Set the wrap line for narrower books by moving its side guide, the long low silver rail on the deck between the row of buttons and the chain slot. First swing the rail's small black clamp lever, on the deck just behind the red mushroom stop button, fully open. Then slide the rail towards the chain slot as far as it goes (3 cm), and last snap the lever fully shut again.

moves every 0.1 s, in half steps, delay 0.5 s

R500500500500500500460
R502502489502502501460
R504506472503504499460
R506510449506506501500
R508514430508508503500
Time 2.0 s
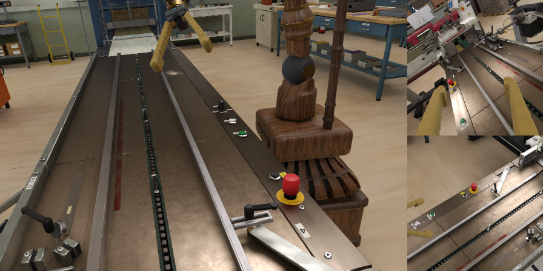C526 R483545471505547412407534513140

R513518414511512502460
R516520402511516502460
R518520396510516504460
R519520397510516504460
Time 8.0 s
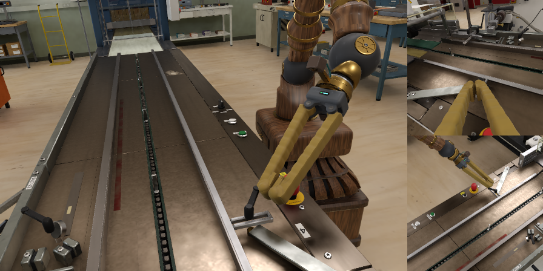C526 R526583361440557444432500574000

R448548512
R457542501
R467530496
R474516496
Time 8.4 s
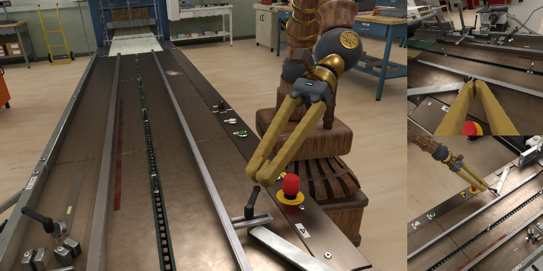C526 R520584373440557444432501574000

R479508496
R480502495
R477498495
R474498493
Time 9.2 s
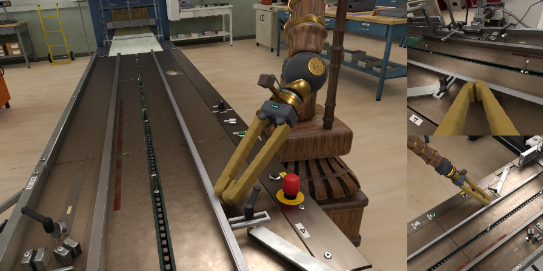C526 R505595375439557445433500574000

R486500496
R483500497
R483500497
hold
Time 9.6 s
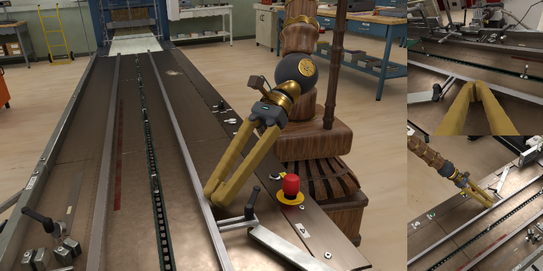C526 R500595373439557444433500574000

hold
R499490497500502500500
R515476498
R538468495
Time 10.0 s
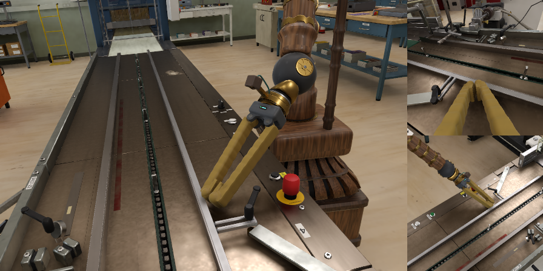C526 R499595373440557445433500574000

R550464496
R547470492500502500500
R541480488
R530488486500506500500
R523494486500510500500
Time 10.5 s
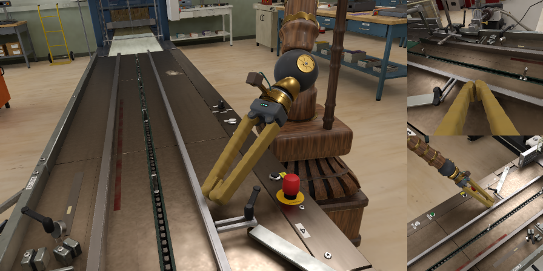C526 R500592373439557445433501575000

R525498487500518500500
R525500487500524500500
R527500484500528500500
R523500481500532500500
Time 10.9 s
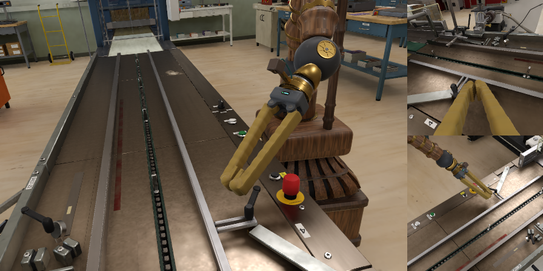C526 R510586371439557446434500575000

R523500479500532500500
R521502478500530500500
R516500477499528502500
R515500476499524502500
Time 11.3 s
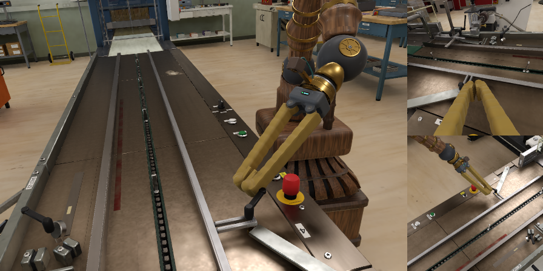C526 R516586368432557454444500583000

R510500480500518500500
R505500480500512500500
R504500479
R502498478499500502500
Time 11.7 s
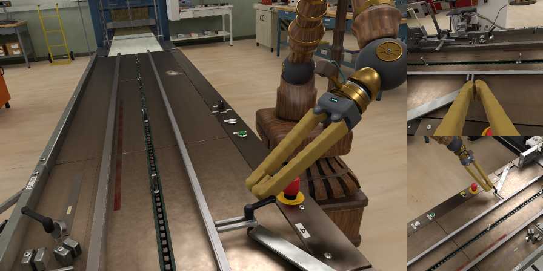C526 R520586364424558471464500593000

R501498479
R500498477
hold
hold
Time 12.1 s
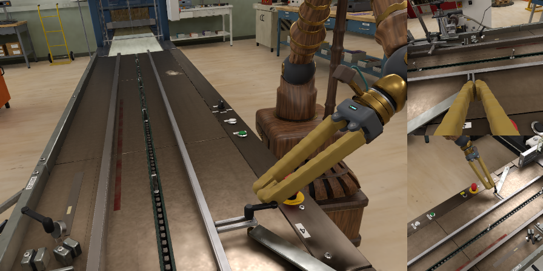C526 R522586361420558483479500598000

R505494496
R511488512497496501540
R517474522498494499540
R521458527500494500540
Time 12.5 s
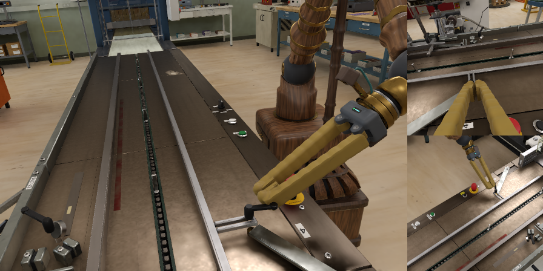C526 R522586361420558485481500598000

R527446524500494500540
R532440520500494500540
R532442520500494500540
R530444521500494500540
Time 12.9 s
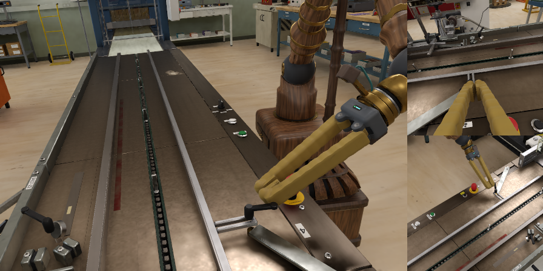C526 R523585362420557483480500598000

R524450518501496498540
R521460515501496498540
R514472511500498500540
R509484508500498500540
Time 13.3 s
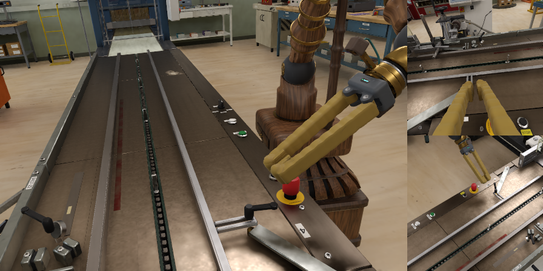C526 R529574367421557479475501597012

R504492505500500500540
R502496501500500500540
R500498500500500500540
R500498500500500500540
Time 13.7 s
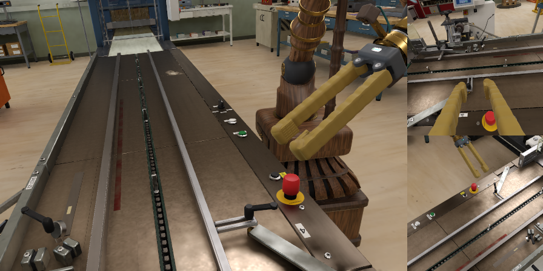C526 R535563371422558476471500596047

R500500500500500500540
R500500500500500500539
hold
hold
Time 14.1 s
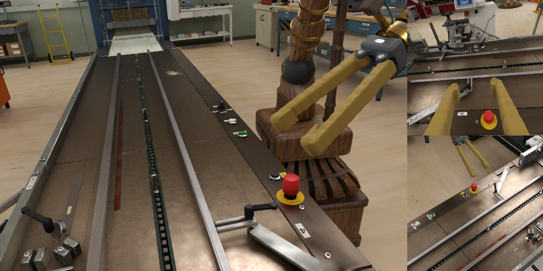C526 R536561372422557475470501596083

hold
hold
hold
hold
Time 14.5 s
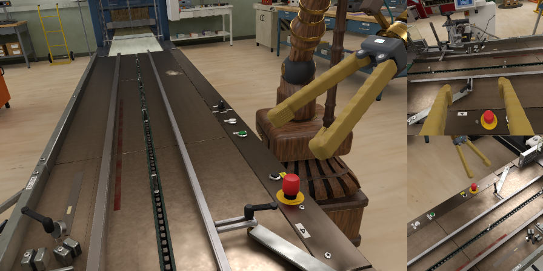C526 R536561372422557475470501596119

hold
hold
hold
hold
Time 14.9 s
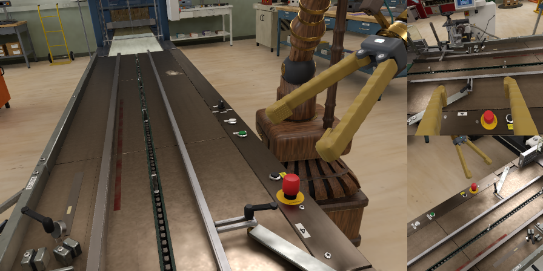C526 R536561372422557475470501596140

hold
hold
hold
hold
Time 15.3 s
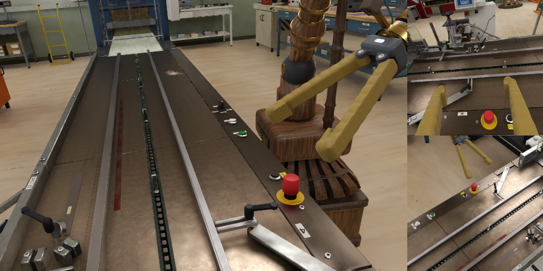C526 R536561372422557475470501596140

hold
hold
hold
hold
